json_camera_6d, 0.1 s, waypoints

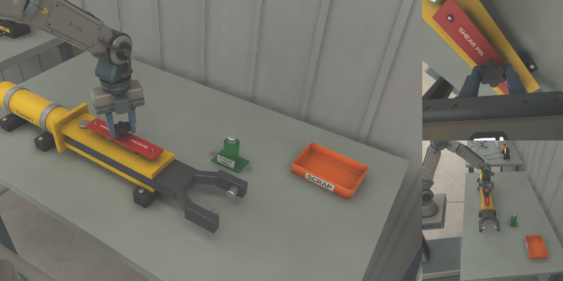R -218 -27 1000, -3 78 63, 92 -23 33, 39. Base. Camera 764, 3 -78 -63
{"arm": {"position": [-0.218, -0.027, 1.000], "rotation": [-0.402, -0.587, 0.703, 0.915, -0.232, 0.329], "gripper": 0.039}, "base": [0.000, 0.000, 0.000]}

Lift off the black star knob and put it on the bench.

{"arm": {"position": [-0.219, -0.027, 1.000], "rotation": [-0.795, -0.402, 0.454, 0.606, -0.493, 0.625], "gripper": 0.029}, "base": [0.000, 0.000, 0.001]}
